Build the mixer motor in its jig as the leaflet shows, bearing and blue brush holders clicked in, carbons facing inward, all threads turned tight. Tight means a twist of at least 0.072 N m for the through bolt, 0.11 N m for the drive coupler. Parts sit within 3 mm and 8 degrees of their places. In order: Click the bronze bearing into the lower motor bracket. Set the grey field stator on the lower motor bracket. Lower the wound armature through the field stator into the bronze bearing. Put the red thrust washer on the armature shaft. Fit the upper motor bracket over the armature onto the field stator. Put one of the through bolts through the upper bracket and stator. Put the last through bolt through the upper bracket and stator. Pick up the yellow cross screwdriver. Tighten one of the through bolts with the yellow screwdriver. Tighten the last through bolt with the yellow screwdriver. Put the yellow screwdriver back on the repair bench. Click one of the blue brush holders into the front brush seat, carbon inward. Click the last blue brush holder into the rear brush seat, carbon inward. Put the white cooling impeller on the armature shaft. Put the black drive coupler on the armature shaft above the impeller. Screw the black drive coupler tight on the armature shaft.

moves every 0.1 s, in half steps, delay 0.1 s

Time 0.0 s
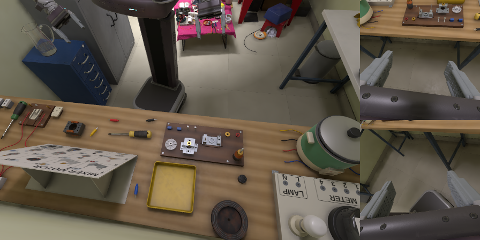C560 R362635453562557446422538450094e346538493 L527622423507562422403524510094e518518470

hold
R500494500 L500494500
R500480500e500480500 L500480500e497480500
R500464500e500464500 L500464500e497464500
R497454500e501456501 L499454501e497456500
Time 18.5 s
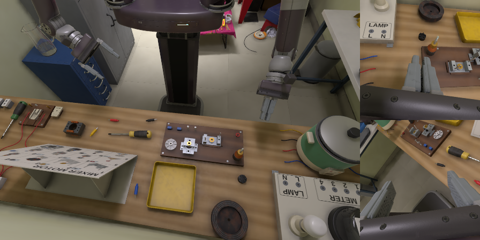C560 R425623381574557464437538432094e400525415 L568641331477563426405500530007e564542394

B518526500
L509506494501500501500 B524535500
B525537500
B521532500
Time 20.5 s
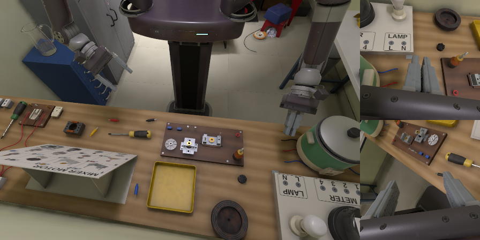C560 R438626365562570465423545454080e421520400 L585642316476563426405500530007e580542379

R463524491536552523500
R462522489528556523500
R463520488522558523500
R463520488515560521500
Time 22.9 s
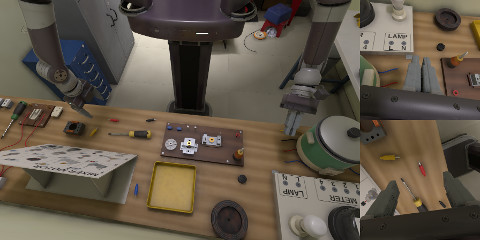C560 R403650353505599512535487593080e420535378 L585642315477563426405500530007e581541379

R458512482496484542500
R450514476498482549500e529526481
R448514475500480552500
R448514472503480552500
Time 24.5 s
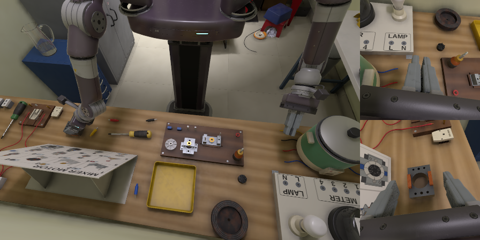C560 R374664342426566510514501599080e431567370 L585642316476563426405500530007e581541379

R460542505
R453552506499502501500
R453552506
R463544505
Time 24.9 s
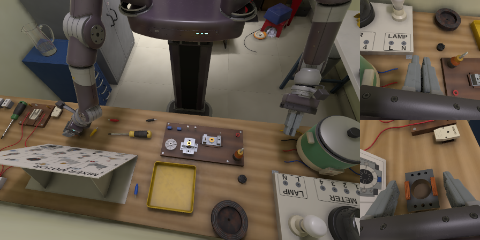C560 R365674343425566511516501599080e425579371 L585642316476563426405500530007e581541379

R474532505
R487516504
hold
hold
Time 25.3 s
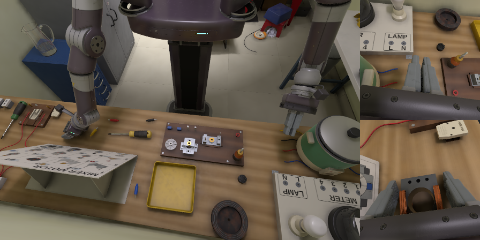C560 R361679344425566511515501599080e423584372 L585642316476563426405500530007e581541379

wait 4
R500498503
hold
hold
R500498503500500500460
R500498503500500500460
R499498501500500500460
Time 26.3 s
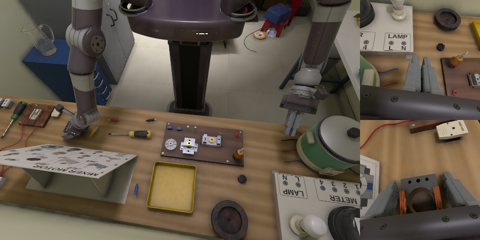C560 R361679344425566511515501599058e423584372 L585642316476563426405500530007e581541379

R499498501500500500490
R499498501500500500490
R499498501500500500490
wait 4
R503472500
R508444500496504499500
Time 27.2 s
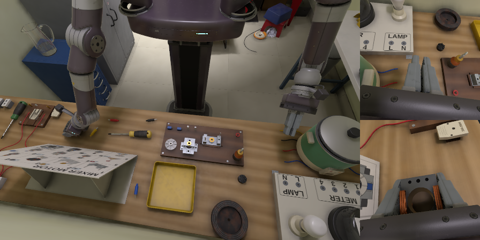C560 R361678344425566511515501599058e424582372 L585642316476563426405500530007e581541379

R531428498486512494500
R559428495476522487500
R589448492466536480500
R612474489458546474500
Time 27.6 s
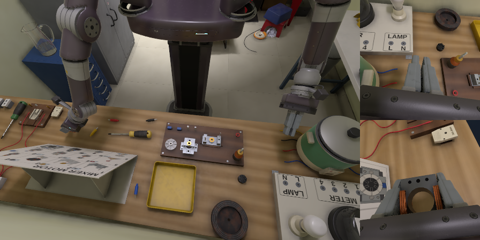C560 R371665343432572510527513595058e428564372 L585641316476563426405500530007e581541379

R622488488455552471500
R625492488460556470500
R626492487464558468500
R628492488465560467500
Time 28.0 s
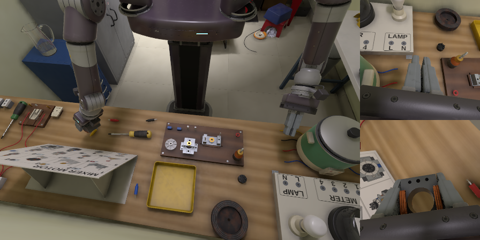C560 R394663340449586507561530574058e436556372 L585642315476563426405500530007e581541379

R626492490470562466500e535472505
R625490488475564466500
R626490487478566466500
R626490487482566464500
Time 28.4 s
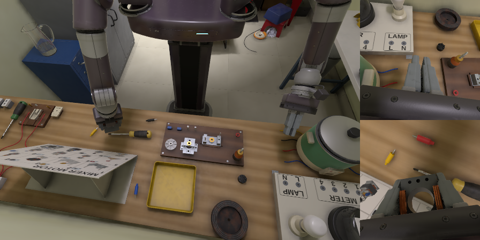C560 R425662337478597504595521524058e446548373 L585642316476563426405500530007e581541379

R626488487487566463500
R628486485492566463500
R626486487496566462500
R626486487499566462500
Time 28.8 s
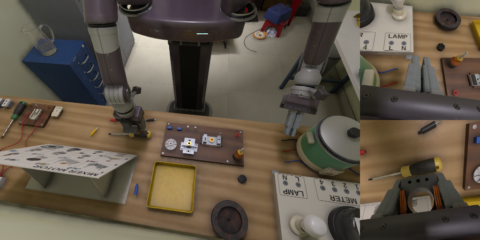C560 R454661333505600500597495474058e452545372 L585642316476563426405500530007e580541379

R626484487505566462500
R626484487509566461500e531516506
R625482485512564461500
R626480487518562461500
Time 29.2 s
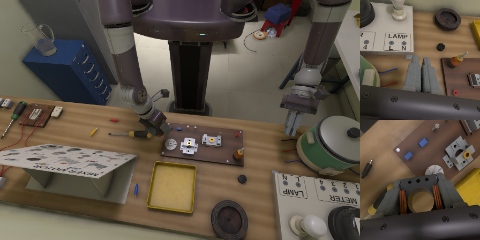C560 R482659330532595496568474431058e460548372 L585642316476563426405500530007e580542380

R625480485522560459500
R623482487526558458500
R620480487529556458500
R619480488532552458500
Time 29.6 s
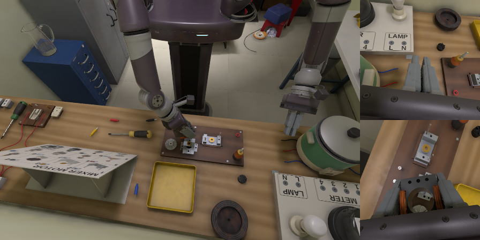C560 R510656327557582493522476405058e468554371 L585642315476563426405500530007e580542379

R609484489532546461500
R592492492530538468500
R555512494517522481500
R521526499506510492500
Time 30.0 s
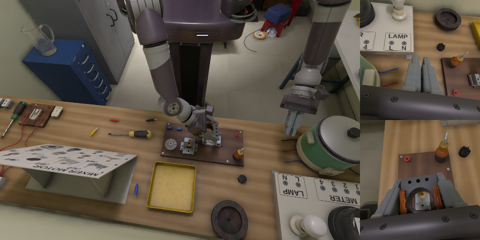C560 R532655324573567490488498401058e475563370 L585642316476563426405500530007e580542380

R503516503501504496500
R497500503
hold
hold
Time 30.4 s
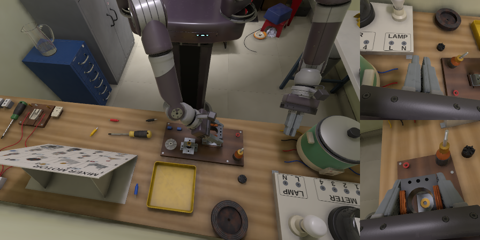C560 R533659324575565489486500401058e475567370 L585642315476563426405500530007e580542380

hold
R499496501
R501498501
R504500501499500499500
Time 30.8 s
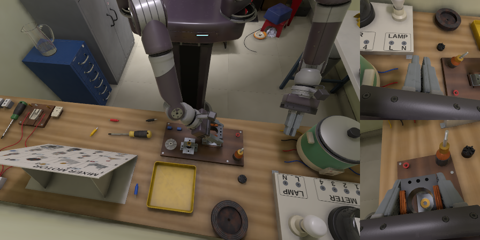C560 R533659324575565489486500401058e475567369 L585642315476563426405500530007e580542380

R504502501497502497500
R501504501
R497506503
R497504503
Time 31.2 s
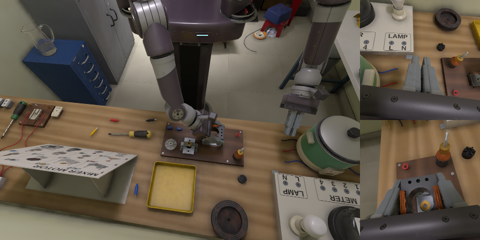C560 R535661324576564488485499401058e475569370 L585642316476563426405500530007e580542380

R497502503
hold
R497496503
hold
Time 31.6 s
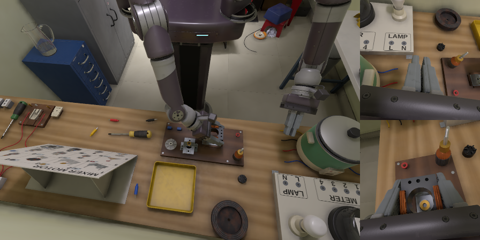C560 R535662324576564487485499401058e475570370 L585642315476563426405500530007e580542380

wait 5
R497512503
R497528503
R497534503
R497530503
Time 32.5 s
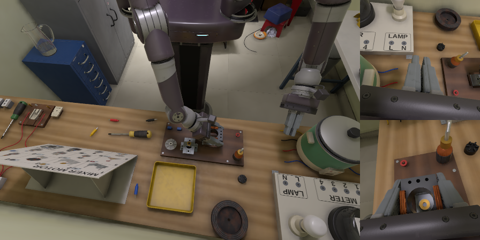C560 R535667324576564488485499401058e475576369 L585642316476563426405500530007e580542380

R497514503499500501500
R497502503
hold
hold
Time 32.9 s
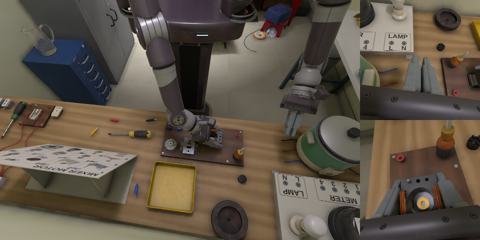C560 R535670324575565488485498401058e476577369 L585642316476563426405500530007e580542379

R499500501500500497511
hold
hold
hold
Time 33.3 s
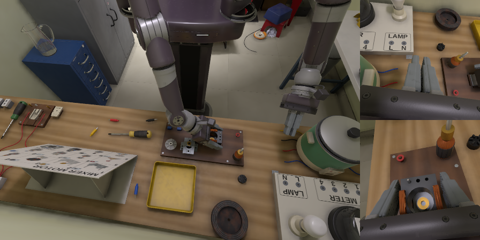C560 R535670324576564488485499401069e475578369 L585642316476563426405500530007e580542379

R497494503
R489466503
R482436498499502499500e487444510 Le499500501
R493412479499510493500
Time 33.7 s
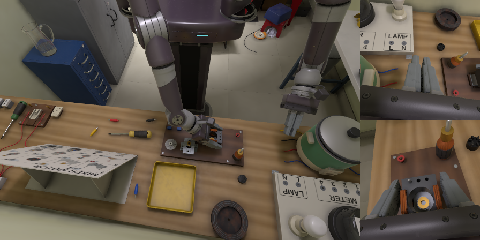C560 R533666324576564487485498401069e474572370 L585642315476563426405500530007e580542380

R512402455497516486500
R535430441497520483500
R549468439497520483500
R543502458497512489500
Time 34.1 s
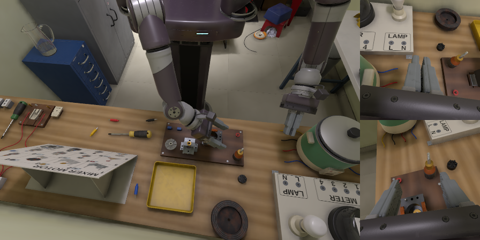C560 R538649313580555476472499404069e475567370 L585642316476563426405500530007e580542380

R530522482
R513518496
hold
hold
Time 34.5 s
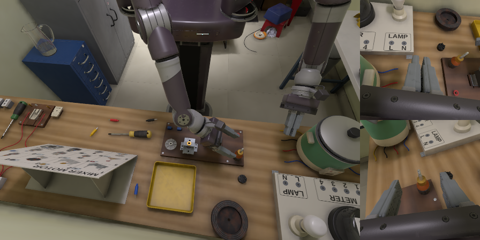C560 R544652309581553473469499405069e478572369 L585642315476563426405500530007e580542380

hold
R511514497499500499476
R526528492
R531532492500502500500
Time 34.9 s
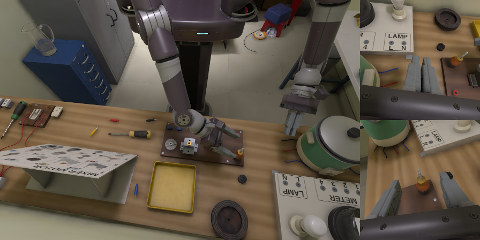C560 R545654309581552473469499405058e478574369 L585642316476563426405500530007e580542380

R531532492
R526528495
R517520495
R509510497
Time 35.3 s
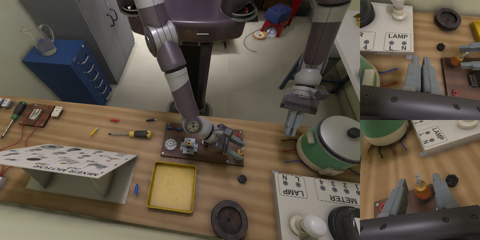C560 R552661306581552473469499405045e483585368 L585642316476563426405500530007e580542380

R501502501
hold
hold
R497498503500500500460
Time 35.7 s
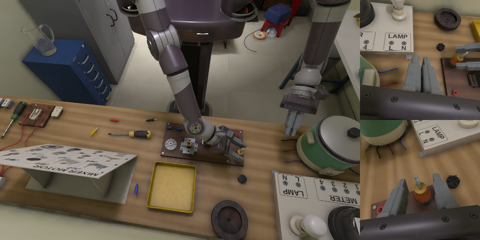C560 R553662306581552472468499405045e483586368 L585642316476563426405500530007e580542380

R497498503500500500460
R499498501500500500463
hold
hold
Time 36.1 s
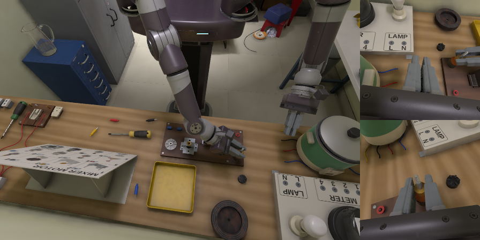C560 R553662306581552473468499405020e483586368 L585642316476563426405500530007e580542380

hold
R499472501
R496446504
R481432515499504499500
R460436533499508499500
